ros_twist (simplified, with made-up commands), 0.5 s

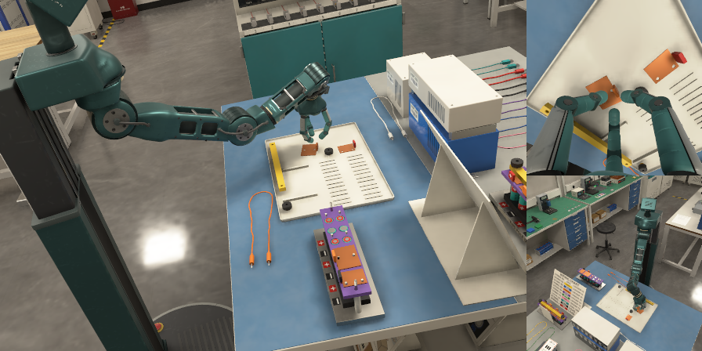R 631 158 60, 1 0 -100, 7 -100 0, 25, tips 0 -20 153, 18 10 153, -18 11 153. Base. Camera 202 -1139 880, 15 81 -57, 94 -29 -18

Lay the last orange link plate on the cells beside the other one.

twist: {linear: {x: 0.000, y: 0.000, z: -0.056}, angular: {x: 0.00, y: 0.01, z: -0.03}}
gripper: {position: 0.025}
thumb: {thumb_x: 0.000, thumb_y: 0.000, thumb_z: 0.000}
index: {index_x: 0.000, index_y: 0.000, index_z: 0.000}
middle: {middle_x: 0.000, middle_y: 0.000, middle_z: 0.000}
cmd_vel: {linear: {x: 0.000, y: 0.000}, angular: {z: 0.000}}
